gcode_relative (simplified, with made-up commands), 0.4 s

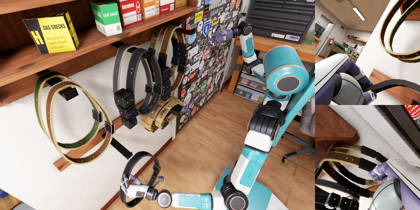R 495 -138 1313, -1 99 -12, 96 -3 -27, 93, tips 15 -10 122, 21 103 119, 4 105 123, -13 105 119, -28 101 98. L 470 685 880, 98 -17 -14, -21 -89 -41, 0, tips 16 -38 122, 20 -52 120, 6 -54 123, -11 -54 118, -27 -51 106. Camera 73 841 1702, 51 -54 -67, -75 -66 -4

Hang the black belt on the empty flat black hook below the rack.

T1 G91 G1 X-0.4 Y0.5 Z0.0 A0.0 B0.0 C0.1 S93.1
T2 G91 G1 X20.7 Y1.3 Z2.5 A-0.1 B0.2 C-0.2 S0.0
T2 M100 (index) -0.6 -0.4 0.7
T2 M100 (middle) 0.1 1.0 -0.2
